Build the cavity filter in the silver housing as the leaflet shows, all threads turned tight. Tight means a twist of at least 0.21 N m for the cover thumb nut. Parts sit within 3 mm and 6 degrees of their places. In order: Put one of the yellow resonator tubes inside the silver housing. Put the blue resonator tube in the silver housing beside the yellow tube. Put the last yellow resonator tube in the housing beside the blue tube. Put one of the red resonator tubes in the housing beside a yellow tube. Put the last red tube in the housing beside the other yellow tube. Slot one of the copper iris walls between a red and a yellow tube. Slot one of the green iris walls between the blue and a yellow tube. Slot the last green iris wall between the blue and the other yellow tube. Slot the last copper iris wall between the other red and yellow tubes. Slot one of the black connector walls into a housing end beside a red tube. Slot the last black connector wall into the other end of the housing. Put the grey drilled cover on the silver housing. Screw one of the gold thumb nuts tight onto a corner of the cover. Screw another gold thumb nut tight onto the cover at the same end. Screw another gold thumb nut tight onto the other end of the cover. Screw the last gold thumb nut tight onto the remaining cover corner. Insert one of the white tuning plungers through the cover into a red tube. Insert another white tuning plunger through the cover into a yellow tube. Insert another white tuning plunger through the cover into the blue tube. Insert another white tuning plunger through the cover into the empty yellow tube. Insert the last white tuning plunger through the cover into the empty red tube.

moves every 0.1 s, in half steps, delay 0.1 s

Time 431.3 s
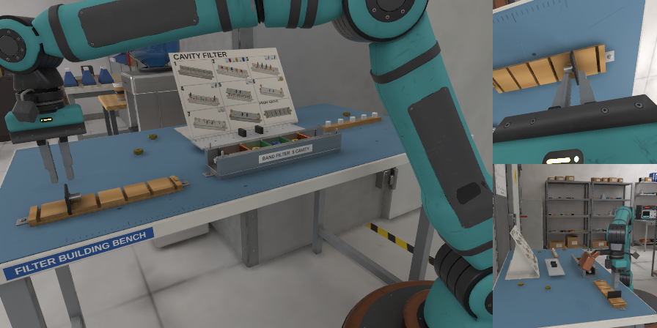C521 R413558389501600500412500453015

R502528498500500502500
R502524498
R504516497
hold
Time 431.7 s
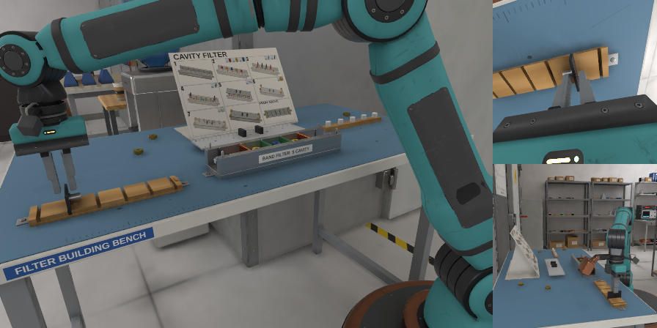C521 R413563389500600500412500452015

R502500500
hold
R502498500500500500485
hold
hold
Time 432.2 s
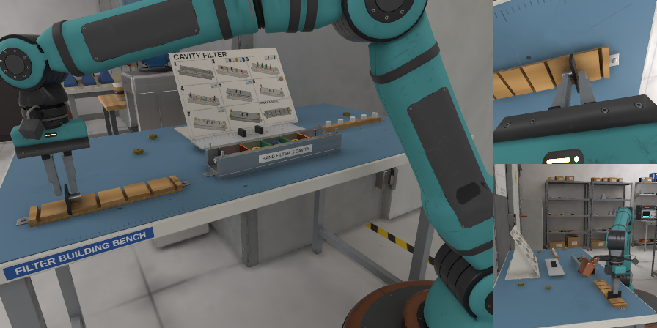C521 R413564389500600500412500452005

R502496498
R502488498
R502470498
R508444501
